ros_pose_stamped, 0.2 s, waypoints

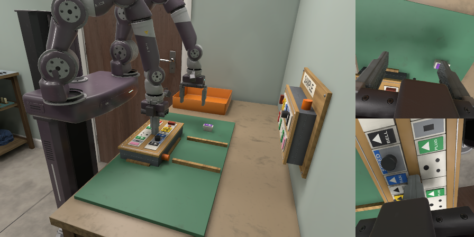R 295 -6 75, 0 -1 -100, -100 1 0, 0. L 376 246 128, 0 0 -100, 100 0 0, 94. Base. Camera 630 -747 481, -29 87 -40, 95 32 3
right_pose: {position: {x: 0.2954, y: -0.0062, z: 0.0749}, orientation: {x: 0.703, y: -0.711, z: 0.002, w: 0.002}}
right_gripper: {position: 0.0000}
left_pose: {position: {x: 0.3765, y: 0.2460, z: 0.1284}, orientation: {x: -0.707, y: -0.707, z: 0.000, w: 0.001}}
left_gripper: {position: 0.0938}
base: {forward: 0.0000, left: 0.0000, turn_left: 0.000}

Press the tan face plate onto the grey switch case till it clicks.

right_pose: {position: {x: 0.2940, y: -0.0077, z: 0.0626}, orientation: {x: 0.703, y: -0.711, z: 0.002, w: 0.002}}
left_pose: {position: {x: 0.3755, y: 0.2458, z: 0.1286}, orientation: {x: -0.707, y: -0.707, z: -0.001, w: 0.001}}
base: {forward: 0.0001, left: 0.0000, turn_left: 0.000}
